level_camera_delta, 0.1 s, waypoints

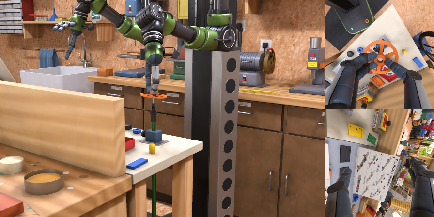R -407 72 1605, -36 61 -70, -6 -77 -64, 126, tips 0 -75 146, 12 74 147, -12 74 147. L -30 205 1231, -1 100 8, 18 8 -98, 14, tips 0 18 144, 12 -15 146, -12 -11 145. Base. Camera 380, 0 21 98, 100 0 0

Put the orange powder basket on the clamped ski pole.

R501500500500500500500i500500500m500500500 L498506503503500490487t500474487i500523489m500521489 B500500500
